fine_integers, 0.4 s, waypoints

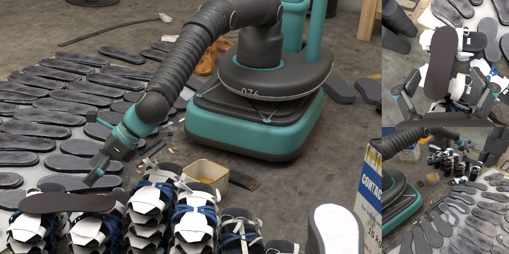R 910 -151 233, 33 -54 -77, -91 -41 -10, 96. Camera 2061 568 1044, -83 -33 -44, -40 91 6
90963,-15059,23262,22571,-15090,8892,9600

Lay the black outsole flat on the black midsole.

93374,-12909,16940,24070,-14500,8433,9600
